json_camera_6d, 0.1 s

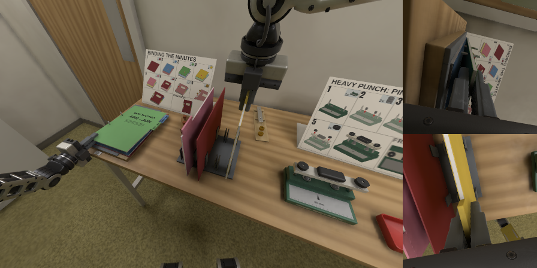R 113 -75 369, 5 60 80, 94 24 -24, 5. L -464 12 620, 27 -65 71, 1 -73 -68, 6. Base. Camera 492, 0 -71 -71
{"right": {"position": [0.113, -0.075, 0.369], "rotation": [0.340, -0.759, 0.555, 0.939, 0.244, -0.241], "gripper": 0.005}, "left": {"position": [-0.464, 0.012, 0.620], "rotation": [-0.964, -0.187, 0.189, 0.009, -0.735, -0.678], "gripper": 0.006}, "base": [0.000, 0.000, 0.000]}

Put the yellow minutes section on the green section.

{"right": {"position": [0.105, -0.097, 0.314], "rotation": [0.340, -0.762, 0.552, 0.939, 0.244, -0.241], "gripper": 0.000}, "left": {"position": [-0.465, 0.010, 0.617], "rotation": [-0.964, -0.187, 0.189, 0.009, -0.735, -0.678], "gripper": 0.020}, "base": [0.000, 0.000, 0.000]}
